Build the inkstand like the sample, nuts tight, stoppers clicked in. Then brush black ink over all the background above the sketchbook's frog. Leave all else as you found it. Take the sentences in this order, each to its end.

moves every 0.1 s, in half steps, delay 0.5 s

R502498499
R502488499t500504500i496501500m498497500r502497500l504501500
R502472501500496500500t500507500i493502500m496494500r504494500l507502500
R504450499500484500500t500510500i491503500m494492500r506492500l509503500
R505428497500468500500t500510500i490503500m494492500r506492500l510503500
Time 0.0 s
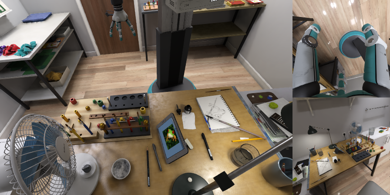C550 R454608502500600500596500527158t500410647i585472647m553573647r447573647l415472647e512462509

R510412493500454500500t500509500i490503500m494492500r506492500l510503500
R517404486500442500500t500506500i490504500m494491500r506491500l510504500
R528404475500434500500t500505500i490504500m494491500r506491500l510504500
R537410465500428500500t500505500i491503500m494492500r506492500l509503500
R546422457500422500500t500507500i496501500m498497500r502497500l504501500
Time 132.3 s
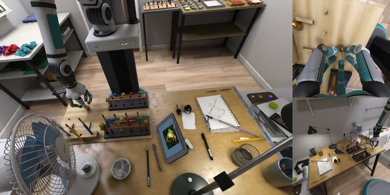C550 R403648372500600500563500578031t500476647i522493646m514519646r486519646l478493646e416496419

R499524502
R499520502
R499516502
hold
hold
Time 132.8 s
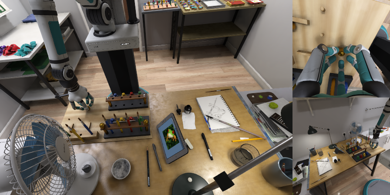C550 R403655372500600500563500578031t500476647i522493646m514519646r486519646l478493646e415500415

hold
hold
Rt500504500i497501500m498498500r502498500l503501500
Rt500505500i496502500m497496500r503496500l504502500
Rt500505500i495502500l504502500
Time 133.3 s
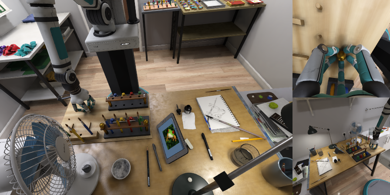C550 R403659372500600500563500578031t500476647i522493646m514519646r486519646l478493646e414503411

Rt500505500i495502500m497496500r503496500l505502500
Rt500501500i495501500m499500500r503496500l505501500
R500500500t500503498i496501498m497496498r502496498l504501498
Rt500509495i488504493m492489493r507490493l511503493
R499500502t500514492i481506488m488483488r511484488l518506488
Rt500515491i480507487m487482487r513483487l520507487
Rm488483488l519507488
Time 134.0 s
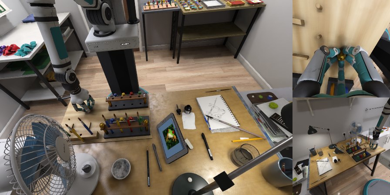C550 R403659372500600500563500578023t500481647i519494647m512516647r489516647l482494647e414503411

Rt500514492
Ri481506488
hold
R499488502500498500500
R499472502
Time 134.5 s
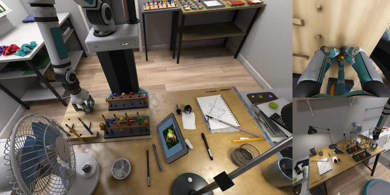C550 R403660372500600500563500578019t500483646i517495646m510515646r489514646l484495646e414503411

R506450502500494500500
R514426502500486500500
R530414503500480500500
R553414505501476498500
R574426505501472498500
R588444505500468500500
